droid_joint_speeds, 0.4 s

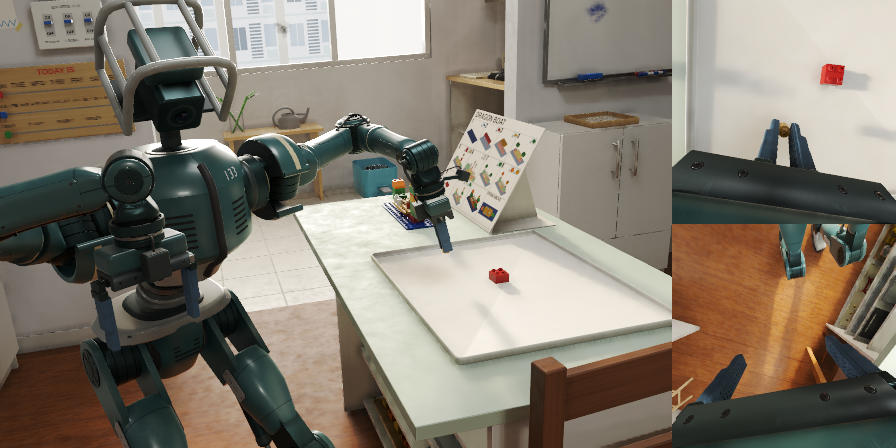R joints 121 62 -97 124 -66 99 -117, 343 -237 181, 0 0 -100, 0 100 0, 110. L joints 70 107 -69 128 -98 84 76, 301 478 74, 15 19 -97, 80 -60 0, 15. Torso joints 259. Base. Camera 1091 -579 558, -70 65 -31, 69 72 -7

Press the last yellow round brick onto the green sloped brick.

[0.00, 0.00, 0.00, 0.00, 0.00, 0.00, 0.00, 0.00, 0.21, 0.77, 0.01, -0.18, 0.37, 0.00, -0.90, 1.00, 0.002, 0.000, 0.000, 0.000]
